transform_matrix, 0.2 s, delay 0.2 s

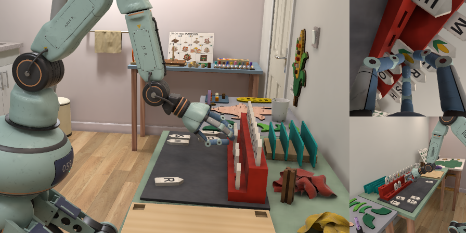R 551 -22 833, 87 -1 -49, 49 3 87, 22, tips 0 -16 145, 20 8 147, -19 7 147. Base. Camera 527 -1133 1204, -12 95 -27, 99 13 2
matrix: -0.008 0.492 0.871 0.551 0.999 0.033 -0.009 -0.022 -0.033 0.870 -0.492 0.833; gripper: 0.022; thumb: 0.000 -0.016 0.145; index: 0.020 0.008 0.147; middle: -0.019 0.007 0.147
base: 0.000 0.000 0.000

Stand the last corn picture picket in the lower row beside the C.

matrix: 0.002 0.488 0.873 0.555 1.000 0.022 -0.014 -0.022 -0.026 0.872 -0.488 0.830; gripper: 0.008; thumb: 0.000 -0.015 0.144; index: 0.011 0.007 0.143; middle: -0.010 0.006 0.143
